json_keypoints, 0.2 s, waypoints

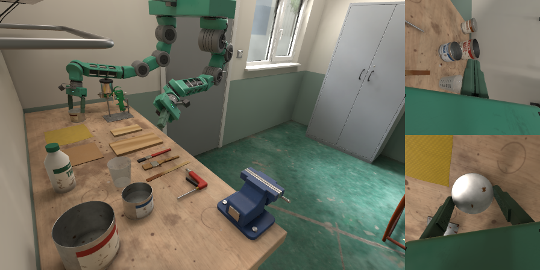R 625 -251 67, 21 12 -97, 49 -87 0, 84. L 483 519 230, 68 67 -31, 56 -19 81, 0. Base. Camera 810 1117 564, -59 -66 -47, -77 64 6
{"right": {"points": [599.8, -265.3, 183.9, 599.1, -205.9, 67.3, 650.5, -296.5, 67.4]}, "left": {"points": [401.3, 438.9, 266.8, 488.3, 516.9, 237.6, 477.1, 520.8, 221.5]}, "base": [0.0, 0.0, 0.000]}

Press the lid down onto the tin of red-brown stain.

{"right": {"points": [599.8, -265.3, 183.7, 603.4, -216.0, 66.9, 643.9, -287.5, 66.9]}, "left": {"points": [400.9, 439.4, 267.4, 487.9, 517.4, 238.2, 476.7, 521.3, 222.1]}, "base": [-0.1, 0.1, 0.000]}
